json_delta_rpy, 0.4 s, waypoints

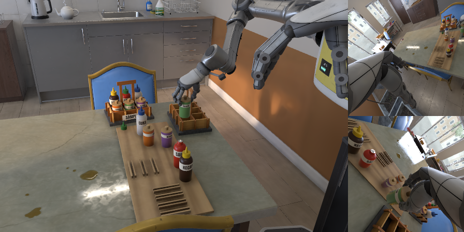R 538 -351 207, 10 -26 -96, 94 34 1, 42, tips 14 21 134, 26 80 135, 7 80 135, -11 46 60. L 453 399 588, 0 0 -100, -91 42 0, 104, tips 9 10 133, 25 -112 135, 7 -113 135, -11 -113 131. Base. Camera 694 829 763, -8 -88 -47, -100 8 1

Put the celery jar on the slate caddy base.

{"right": {"position": {"x": -73.0, "y": -36.0, "z": -5.3}, "rotation": {"roll": 0.4, "pitch": 0.4, "yaw": 25.6}, "grip": 0.27, "thumb": {"thumb_x": 1.7, "thumb_y": 22.9, "thumb_z": -5.0}, "index": {"index_x": -1.2, "index_y": -10.8, "index_z": -2.1}, "middle": {"middle_x": -0.6, "middle_y": -11.7, "middle_z": -3.2}, "ring": {"ring_x": 0.0, "ring_y": -0.8, "ring_z": 0.6}}, "left": {"position": {"x": 0.2, "y": -0.1, "z": 1.4}, "rotation": {"roll": 0.1, "pitch": -0.1, "yaw": 0.0}}, "base": {"forward": 0.0, "left": -0.1, "turn_left": 0.0}}
